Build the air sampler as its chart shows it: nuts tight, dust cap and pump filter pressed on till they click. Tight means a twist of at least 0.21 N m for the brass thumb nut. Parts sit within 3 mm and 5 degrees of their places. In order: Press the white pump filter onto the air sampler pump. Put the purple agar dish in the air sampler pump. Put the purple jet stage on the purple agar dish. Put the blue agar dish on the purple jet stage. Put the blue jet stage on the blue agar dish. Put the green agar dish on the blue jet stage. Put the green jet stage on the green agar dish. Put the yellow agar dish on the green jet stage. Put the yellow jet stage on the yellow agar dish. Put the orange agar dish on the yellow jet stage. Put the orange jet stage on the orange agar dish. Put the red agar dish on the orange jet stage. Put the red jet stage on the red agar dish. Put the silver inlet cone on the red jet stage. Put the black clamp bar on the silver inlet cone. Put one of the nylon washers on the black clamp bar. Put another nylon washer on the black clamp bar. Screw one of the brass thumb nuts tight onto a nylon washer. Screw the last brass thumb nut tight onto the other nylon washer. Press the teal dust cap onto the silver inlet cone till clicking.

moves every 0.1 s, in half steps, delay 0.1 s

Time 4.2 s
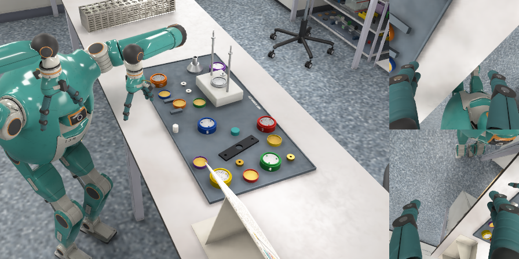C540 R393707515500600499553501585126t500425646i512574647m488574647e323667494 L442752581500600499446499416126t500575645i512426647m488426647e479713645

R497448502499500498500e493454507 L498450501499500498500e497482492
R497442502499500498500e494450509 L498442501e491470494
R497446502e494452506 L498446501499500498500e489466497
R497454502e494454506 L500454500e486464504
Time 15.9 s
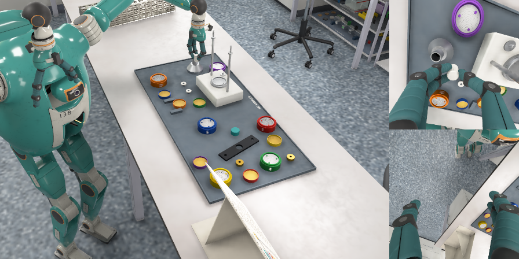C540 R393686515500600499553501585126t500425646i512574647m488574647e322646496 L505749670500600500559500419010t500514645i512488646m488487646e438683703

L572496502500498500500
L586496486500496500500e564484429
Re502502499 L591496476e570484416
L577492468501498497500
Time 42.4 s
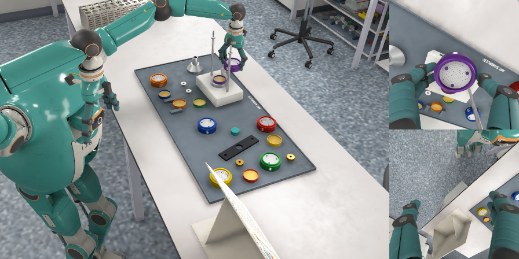C540 R431686478500600499532501595126t500425646i512574647m488574647e367646443 L540745644500600501576500435068t500546646i512461646m488461646e465683644

L505500473500472500500
L502500477500470500500
L498500482500468500500
L494502487500466500500
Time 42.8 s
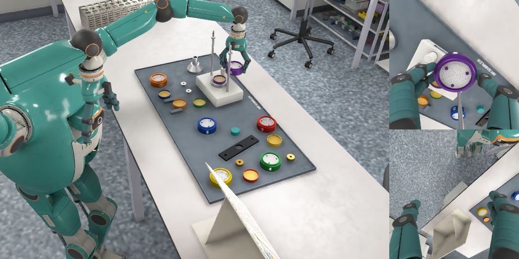C540 R431686478500600499532501595126t500425646i512574647m488574647e367646443 L541745639500600500588500453068t500546646i512461646m488461646e466682642

L491500489500468500500
L487500491500474500500
L485500495500480500500
L481500496500486500500
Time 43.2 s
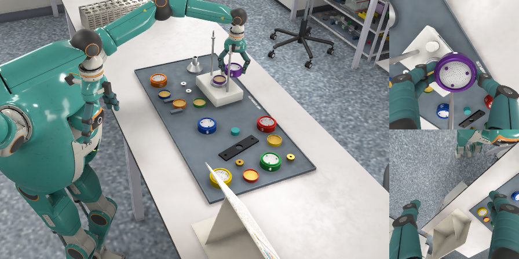C540 R431686478500600499532501595126t500425646i512574647m488574647e367646443 L539745637500600500596500473068t500546646i512461646m488461646e464681644

L470502493500490500500
L458502493500492500500
L454506494498498501500
L458508493498504501500
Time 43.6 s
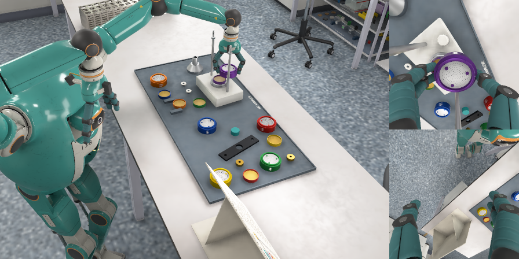C540 R431686478500600499532501595126t500425646i512574647m488574647e367646443 L532746635500600500598500481068t500546646i512461646m488461646e458679652

L469510496500508500500
L481510496500510500500
L489506497e498496504
Le501494497
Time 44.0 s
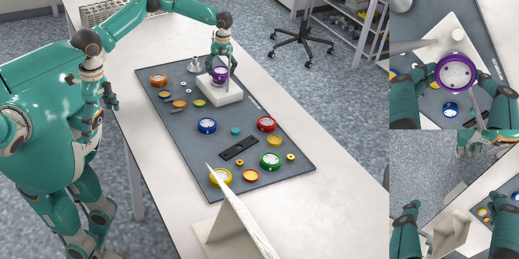C540 R431686478500600499532501595126t500425646i512574647m488574647e367646443 L526749634500600500597500475068t500546646i512461646m488461646e454678655

hold
hold
L500514500
L501526502
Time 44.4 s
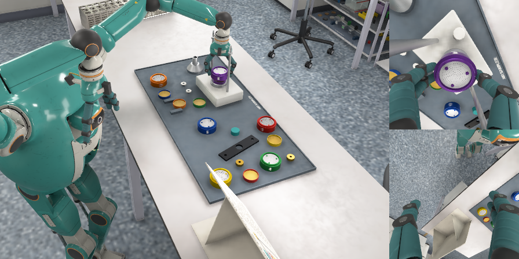C540 R431686478500600499532501595126t500425646i512574647m488574647e367646443 L526749634500600500597500475068t500546646i512461646m488461646e454678655

L500526500501500502500
L500520500
L500514500
L500510500
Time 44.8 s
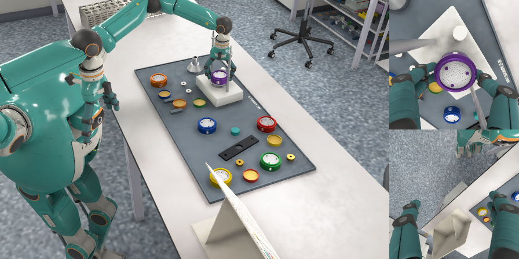C540 R431686478500600499532501595126t500425646i512574647m488574647e367646443 L526754635499600500597501475068t500546646i512461646m488461646e455679654

L500508500
L500508500
hold
hold
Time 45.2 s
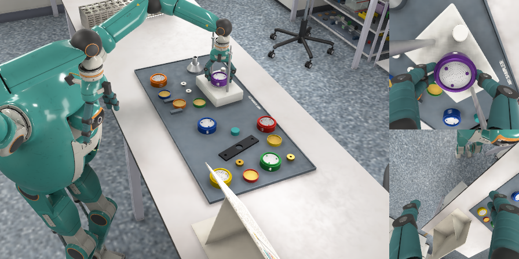C540 R431686478500600499532501595126t500425646i512574647m488574647e367646443 L526756634500600500597500475068t500546645i512460646m488461646e455680654

hold
L500504500500502500500t500492500i500507500m500507500
Lt500501500i500501500m500501500
L500502500t500502500i500499500m500498500
L500498500t500503500i500497500m500497500
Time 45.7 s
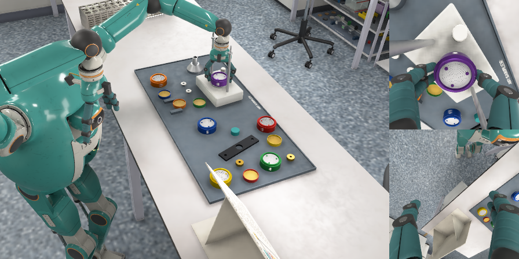C540 R431687478500600499532501595126t500425646i512574647m488574647e367646443 L526756634500600500597500474071t500548645i512459646m488460647e455680655

L500484500t500503500i500496500m500496500
L500470500t500507500i500489500m500490500
L499458498500502500500m500489500
L496450498500506500500t500503500i500492500
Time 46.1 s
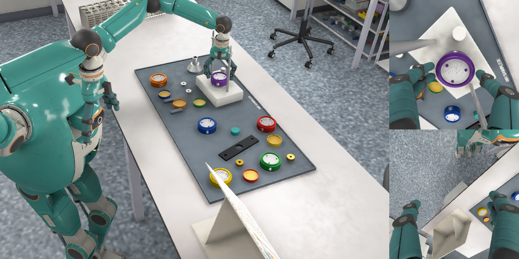C540 R431686478500600499532501595126t500425646i512574647m488574647e367646443 L526750634500600500596500474085t500554646i512451647m488452647e454678655

L493434497500514500500
L491422496500518500500
L485422498500514500500
L480432498501508502500
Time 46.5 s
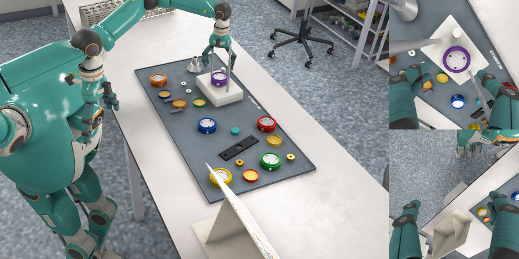C540 R431686478500600499532501595126t500425646i512574647m488574647e367646443 L523734634500600500593500464089t500554645i512448646m488447647e451675656

L473450498501498502500
L463466497500490500500
L441476492500482500500
L422482488500474500500
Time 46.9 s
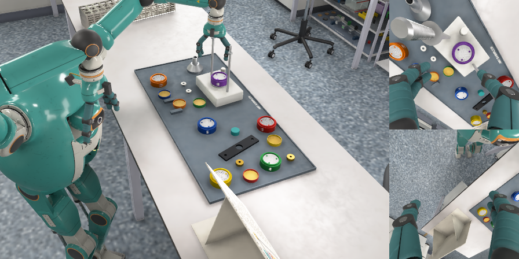C540 R432686478500600499532501595126t500425646i512574647m488574647e367646443 L514726633500600500595500470089t500554645i512448646m488447647e445675661

L412492487501472502500
L410504488501474502500
L415522489498478501500
L421536490498480501500
